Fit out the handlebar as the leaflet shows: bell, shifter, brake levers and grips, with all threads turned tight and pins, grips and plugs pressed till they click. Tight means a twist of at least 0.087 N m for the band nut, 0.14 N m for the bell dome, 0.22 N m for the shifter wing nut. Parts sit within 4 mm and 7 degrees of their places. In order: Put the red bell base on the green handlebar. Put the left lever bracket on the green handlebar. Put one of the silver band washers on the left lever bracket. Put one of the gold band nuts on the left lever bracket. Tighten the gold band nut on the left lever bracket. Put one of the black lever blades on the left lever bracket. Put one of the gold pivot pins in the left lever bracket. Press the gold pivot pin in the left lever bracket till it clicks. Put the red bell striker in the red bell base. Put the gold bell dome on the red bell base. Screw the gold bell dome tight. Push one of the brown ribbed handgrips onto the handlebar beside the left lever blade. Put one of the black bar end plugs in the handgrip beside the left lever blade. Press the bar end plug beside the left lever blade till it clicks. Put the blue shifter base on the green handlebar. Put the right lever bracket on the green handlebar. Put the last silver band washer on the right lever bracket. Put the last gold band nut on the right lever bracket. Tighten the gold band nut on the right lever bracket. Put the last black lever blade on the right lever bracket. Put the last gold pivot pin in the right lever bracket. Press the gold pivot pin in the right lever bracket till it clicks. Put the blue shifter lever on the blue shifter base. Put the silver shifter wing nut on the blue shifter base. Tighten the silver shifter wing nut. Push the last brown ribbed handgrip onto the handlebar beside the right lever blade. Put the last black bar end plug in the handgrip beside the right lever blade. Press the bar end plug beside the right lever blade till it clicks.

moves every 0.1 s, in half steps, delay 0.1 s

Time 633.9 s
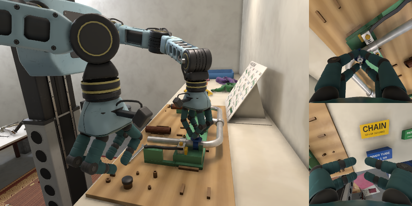C515 R478548325500600500445500417015t519485609i519516609m481515609r481485609e405475314 L529562389500600500440500580000t519505630i519490630m481493631r481508631e507490463

hold
hold
L500500506500498500500t500493496i500514493m500514493r500484492
Lt500497499i500505498m500505498r500495498
L500500506500496500500t500501500i500499500m500499500r500501500
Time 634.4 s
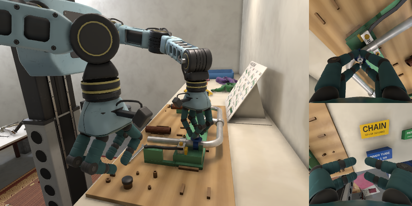C515 R478548325500600500445500417015t519485609i519516609m481515609r481485609e405475314 L529562389500600500442500581000t519505630i519490630m481493631r481508631e507490463

Lt500503500i500497500m500497500r500503500
L498500504500496500500t500505500i500495500m500495500r500505500
L497500506500494500500t500516500i500485500m500485499r500514499
L496500504500476500500t500514501i500488501m500488500r500512500
